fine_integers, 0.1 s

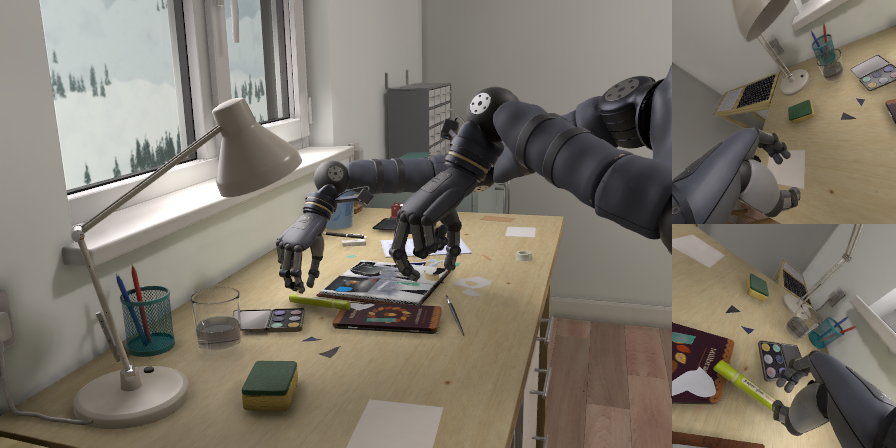R 658 -412 47, 4 3 -100, 82 57 5, 18, tips 16 33 122, 23 66 124, 6 67 124, -10 40 65, -21 39 58. L 565 -19 189, -9 0 -100, -100 0 9, 41, tips 15 -19 124, 24 -75 125, 6 -75 125, -10 -40 66, -21 -39 59. Camera 925 795 474, -26 -93 -24, -96 28 -4
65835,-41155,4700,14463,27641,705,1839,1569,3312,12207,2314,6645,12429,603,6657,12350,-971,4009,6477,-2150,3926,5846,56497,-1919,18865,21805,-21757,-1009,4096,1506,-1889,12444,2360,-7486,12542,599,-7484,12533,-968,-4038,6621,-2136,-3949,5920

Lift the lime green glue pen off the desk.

65915,-41350,3468,14431,27577,803,820,1562,3454,12204,2302,6381,12403,601,6393,12364,-974,4011,6469,-2133,3922,5845,56488,-1916,18869,21803,-21760,-1006,4106,1520,-1876,12444,2369,-7486,12505,599,-7491,12538,-970,-4042,6638,-2120,-3955,5915
